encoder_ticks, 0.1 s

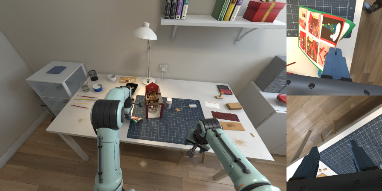R joints -39 37 7 81 -31 65 35, 368 117 216, 14 5 -99, -34 94 0, 64. L joints 10 10 -41 97 -1 58 78, 217 511 153, -4 -3 -100, -79 -61 5, 2. Torso joints 283. Camera 5 66 820, 44 58 -69, 80 -61 0
1603,2468,2125,2969,1700,2792,2450,64,2162,2161,1585,3151,2042,2704,2930,2,283

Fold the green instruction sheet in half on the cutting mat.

1614,2484,2148,3002,1658,2690,2363,57,2123,2161,1621,3041,1977,2868,2826,1,283
